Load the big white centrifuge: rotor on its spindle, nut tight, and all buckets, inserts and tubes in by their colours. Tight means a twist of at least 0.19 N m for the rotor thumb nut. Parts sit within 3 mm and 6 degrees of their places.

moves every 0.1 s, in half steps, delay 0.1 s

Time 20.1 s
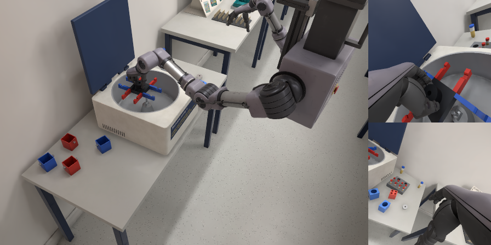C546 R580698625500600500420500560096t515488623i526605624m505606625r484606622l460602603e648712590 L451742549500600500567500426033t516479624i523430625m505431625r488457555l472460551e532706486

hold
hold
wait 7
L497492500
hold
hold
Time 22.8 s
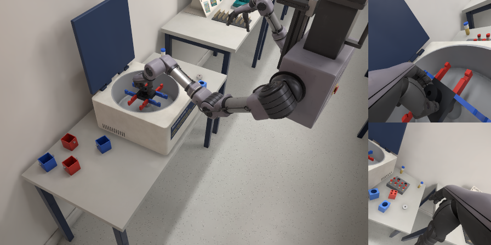C546 R580698625500600500420500560096t515488623i526605624m505606625r484606622l460602603e648712591 L459749545500600500567500426033t515479624i523430625m505431625r488457555l472460551e539716483

L499510501
hold
L499494501
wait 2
L499496501497500500500
L497496500
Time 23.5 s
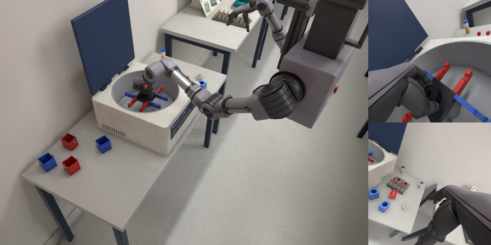C546 R580698625500600500420500560096t515488623i526605624m505606625r484606622l460602603e648712591 L459751545500600500567500426033t515479624i523430625m505431625r488457555l472460551e540716483

L497498500
L497502500
L500506500
L500506500
L499506501
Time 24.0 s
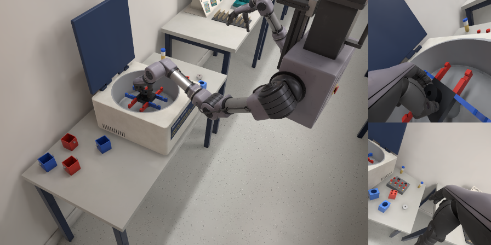C546 R580698625500600500420500560096t515488623i526605624m505606625r484606622l460602603e648712591 L459753545500600498567499426033t515479624i523430625m505431625r488457555l472460551e540716483

L497504500
L497504500
L499504501
L499504501
L499504501
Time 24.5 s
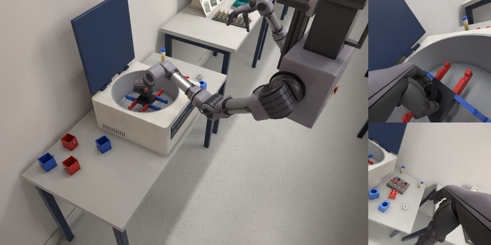C546 R580698625500600500420500560096t515488623i526605624m505606625r484606622l460602603e648712591 L459756545500600498567499426033t515479624i523430625m505431625r488457555l472460551e540717483

L499504501
L497504500
L497504500
L499504501
L499506501
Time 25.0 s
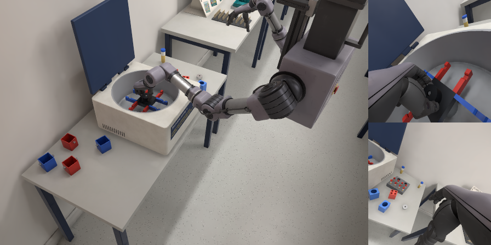C546 R580698625500600500420500560096t515488623i526605624m505606625r484606622l460602603e648712591 L459759545500600498567499426033t515479624i523430625m505431625r488457555l472460551e540717482

L497506500
L497504500
L499504501
L499506501
L497504500500502500500
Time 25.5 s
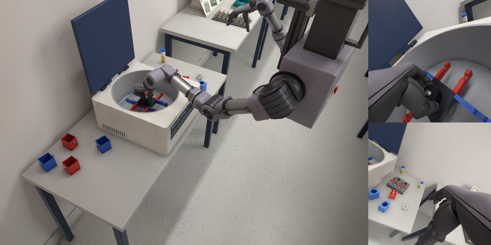C546 R580698625500600500420500560096t515488623i526605624m505606625r484606622l460602603e648712591 L459762545500600498567499426033t515479624i523430625m505431625r488457555l472460551e540718482

L497500500
hold
hold
L499494501
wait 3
L497502500t504470491i499516496m500514495
L497504500500498500500t501495499i500503499m500503499
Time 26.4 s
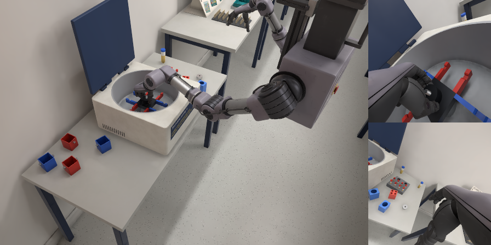C546 R580698625500600500420500560096t515488623i526605624m505606625r484606622l460602603e648712591 L459763545500600499567499426033t515479624i523430625m505431625r488457555l472460551e540718482

Lt499500500i500499500m500499500
Lt499500500
Li500499500m500499500
L501500499t500499499i500498500m500499500
L501484499t500502499i500495500m500495500
